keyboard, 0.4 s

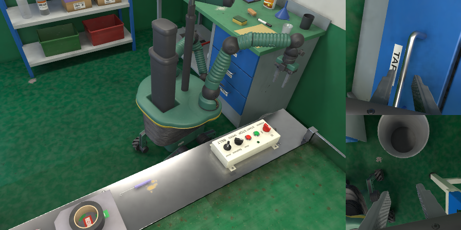R 626 926 1172, 0 100 0, 62 0 -78, 49. L 455 1450 1747, 65 67 36, 59 -74 32, 33. Base. Camera 1567, 2 72 70, 100 -3 0

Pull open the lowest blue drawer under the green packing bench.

L> d9 f9 w5
